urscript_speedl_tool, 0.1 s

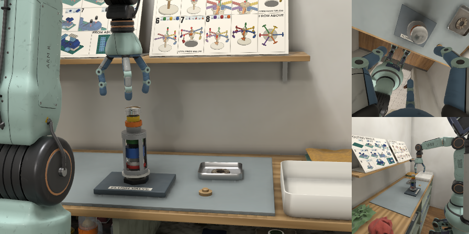R -134 157 1133, 0 100 0, 95 0 -30, 110, tips 0 -63 147, 55 31 146, -55 31 147. Base. Camera 450, -1 20 98, 100 3 0

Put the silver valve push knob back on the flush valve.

speedl(in_tool([-0.216, 0.021, -0.023, 0.00, 0.00, 0.00]), a=5)
rq_move(57)
set_thumb([0.000, 0.000, 0.000])
set_index([0.000, 0.000, 0.000])
set_middle([0.000, 0.000, 0.000])
set_base([0.000, 0.000, 0.00])
